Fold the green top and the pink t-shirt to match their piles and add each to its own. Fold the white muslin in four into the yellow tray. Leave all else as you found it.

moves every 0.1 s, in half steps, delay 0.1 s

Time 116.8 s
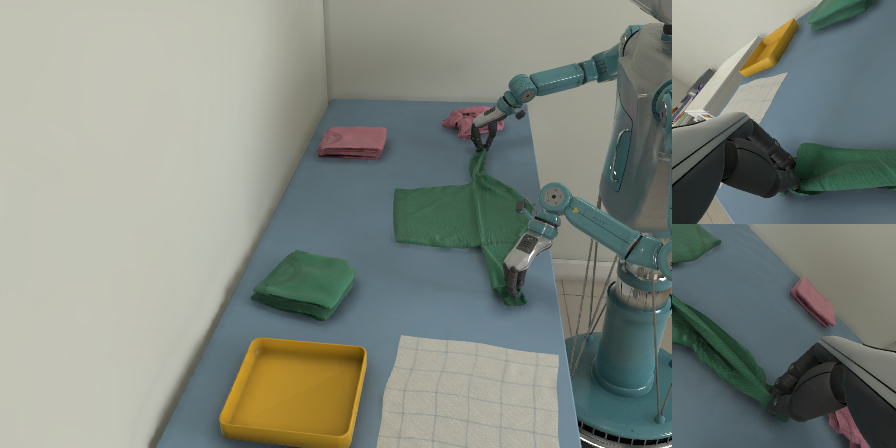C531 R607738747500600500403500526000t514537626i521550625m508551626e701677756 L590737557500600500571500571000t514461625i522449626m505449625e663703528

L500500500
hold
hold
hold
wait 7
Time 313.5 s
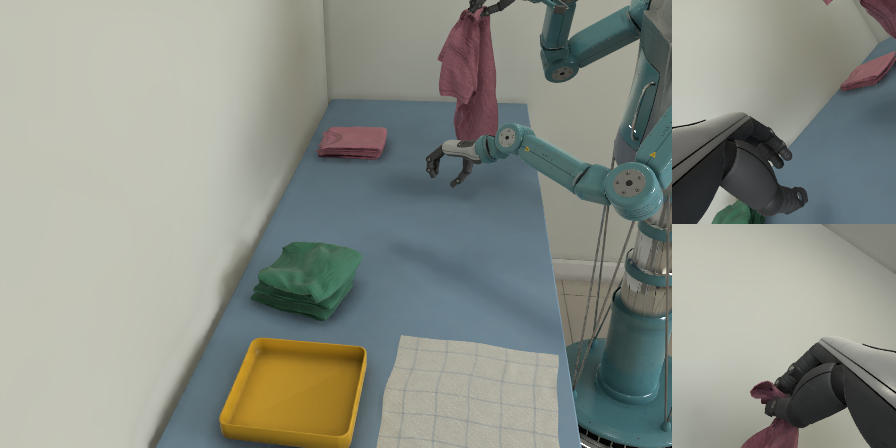C531 R578608665421561496439421497001t516534625i522550626m504550627e646657708 L556694614471592524579538452037t515479624i521427625m504427625e633664533

hold
hold
hold
hold
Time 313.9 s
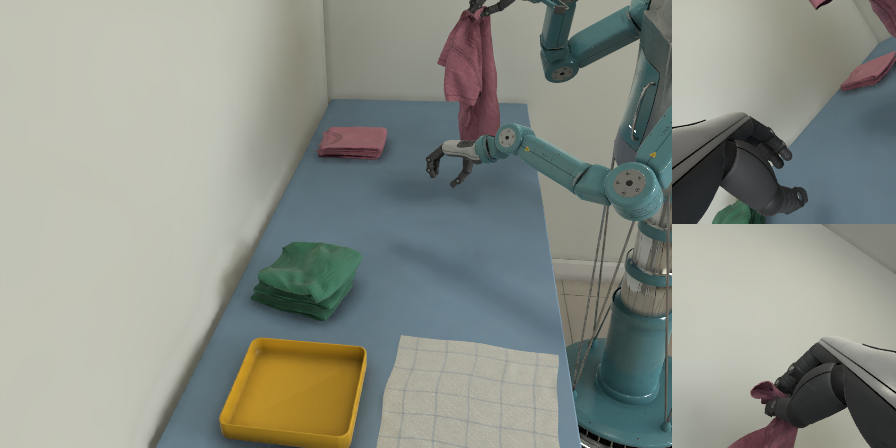C531 R578608665421561496439421497001t516534625i522550626m504550627e646657708 L556694614471593524579538452037t515479624i521427625m504427625e633664533

hold
hold
hold
hold
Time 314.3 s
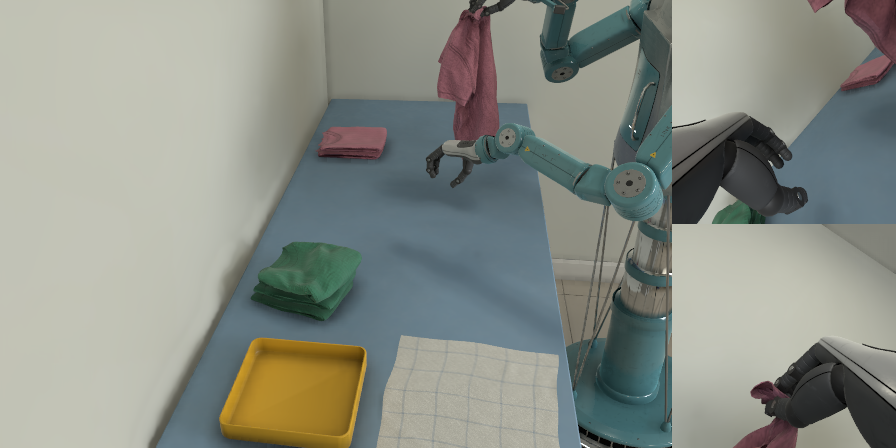C531 R578608665421561496439421497001t516534625i522550626m504550627e646657708 L556694614471593524579538452037t515479624i521427625m504427625e633664533

hold
hold
hold
hold
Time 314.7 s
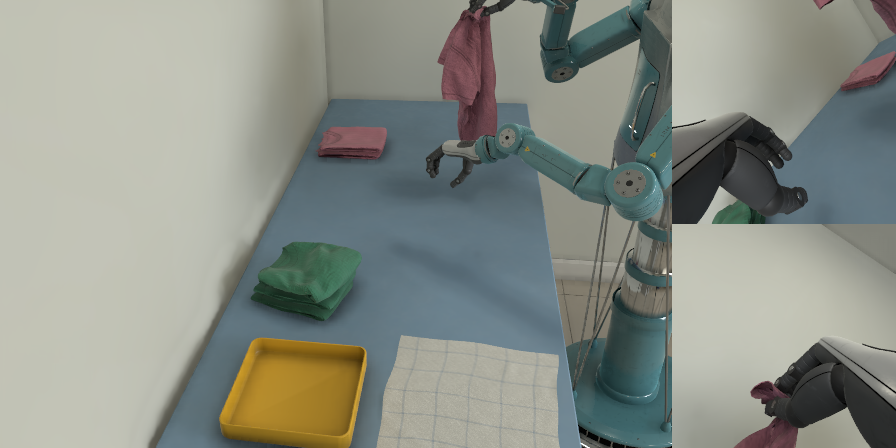C531 R578608665421561496439421497001t516534625i522550626m504550627e646657708 L556694614471593524579538452037t515479624i521427625m504427625e633664533

hold
hold
hold
hold
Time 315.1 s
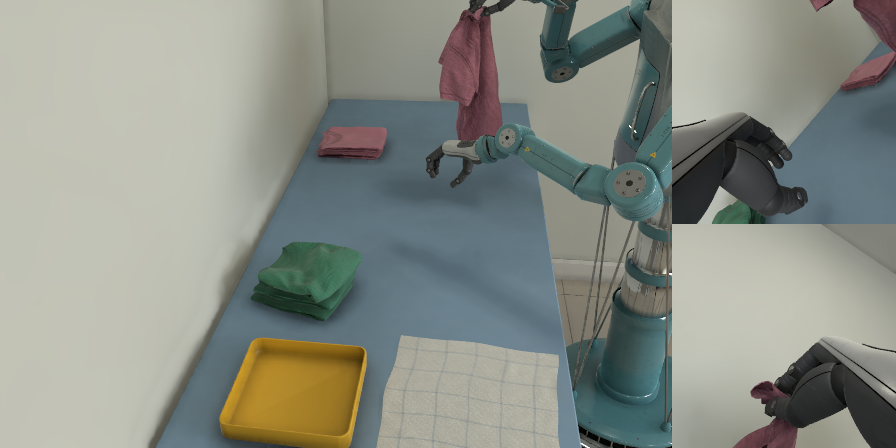C531 R578608665421561496439421497001t516534625i522550626m504550627e646657708 L556694614471593524579538452037t515479624i521427625m504427625e633664533

hold
hold
hold
hold
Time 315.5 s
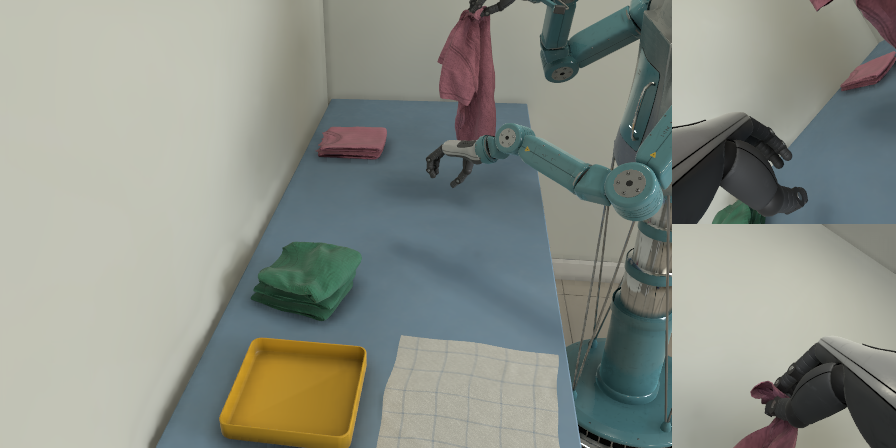C531 R578608665421561496439421497001t516534625i522550626m504550627e646657708 L556694614471593524579538452037t515479624i521427625m504427625e633664533

hold
hold
hold
hold
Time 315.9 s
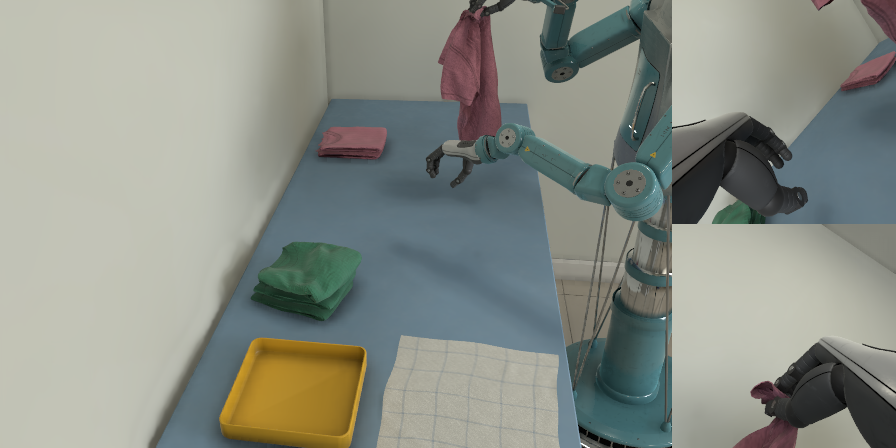C531 R578608665421561496439421497001t516534625i522550626m504550627e646657708 L556694614471593524579538452037t515479624i521427625m504427625e633664533

hold
hold
hold
hold
